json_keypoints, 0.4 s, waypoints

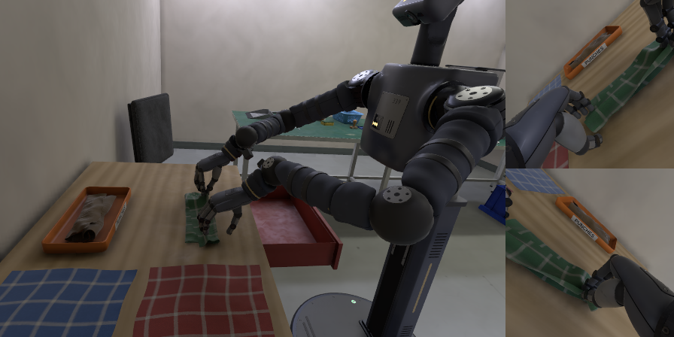R 614 -131 844, 13 2 -99, 98 13 13, 0, tips 15 39 126, 21 52 126, 5 49 127, -13 47 122, -27 49 109. L 583 80 839, 14 -2 -99, -98 11 -14, 45, tips 15 -17 124, 22 -77 125, 4 -77 126, -13 -76 122, -27 -79 110. Base. Camera 650 769 1279, -19 -91 -36, -98 17 9
{"right": {"points": [598.3, -133.2, 962.6, 604.3, -132.4, 842.3, 624.0, -129.9, 845.0], "thumb": [14.9, 39.4, 125.6], "index": [20.7, 51.5, 126.0], "middle": [4.6, 48.9, 126.7], "ring": [-12.5, 46.6, 121.9], "little": [-27.4, 49.3, 109.4]}, "left": {"points": [566.4, 82.4, 958.1, 551.5, 84.1, 834.8, 615.0, 76.7, 843.9], "thumb": [14.6, -16.9, 124.3], "index": [21.5, -76.6, 125.5], "middle": [4.0, -76.5, 125.5], "ring": [-12.6, -75.9, 121.7], "little": [-27.5, -79.0, 109.6]}, "base": [0.0, 0.0, 0.000]}

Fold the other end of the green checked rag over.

{"right": {"points": [615.7, -134.8, 981.7, 620.7, -134.1, 861.4, 640.5, -131.5, 863.9], "thumb": [16.1, 58.2, 118.8], "index": [19.7, 40.5, 122.2], "middle": [4.9, 42.5, 123.6], "ring": [-12.5, 46.5, 121.9], "little": [-27.5, 49.2, 109.4]}, "left": {"points": [557.5, 91.5, 973.3, 542.2, 94.7, 849.9, 606.0, 81.9, 859.2], "thumb": [14.5, -16.0, 124.2], "index": [21.4, -77.0, 125.4], "middle": [3.9, -77.0, 125.5], "ring": [-13.0, -77.7, 121.3], "little": [-28.0, -79.6, 109.8]}, "base": [0.1, 0.0, 0.000]}
